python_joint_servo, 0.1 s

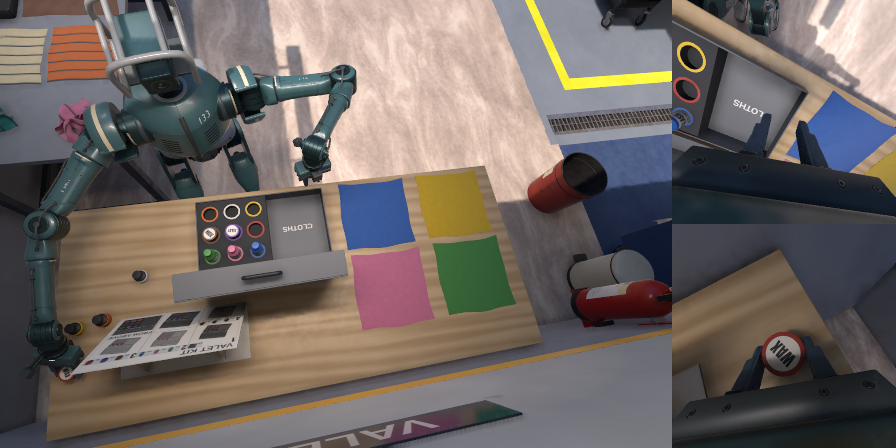R joints 76 52 -92 36 84 -40 -161, 630 -623 33, 52 -29 -81, -49 -87 0, 51. L joints 120 74 -106 121 103 -96 46, 365 319 205, 2 -1 -100, 1 100 -1, 36. Torso joints 370. Base. Camera 829 85 1287, -25 22 -94, 41 91 10
right.servo_j([1.325, 0.912, -1.602, 0.633, 1.467, -0.704, -2.813])
right.gripper.move(0.051)
left.servo_j([2.098, 1.296, -1.852, 2.106, 1.802, -1.674, 0.799])
left.gripper.move(0.036)
torso.move(0.370)
base.move(0.000, 0.000, 0.000)

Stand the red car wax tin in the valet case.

right.gripper.move(0.044)
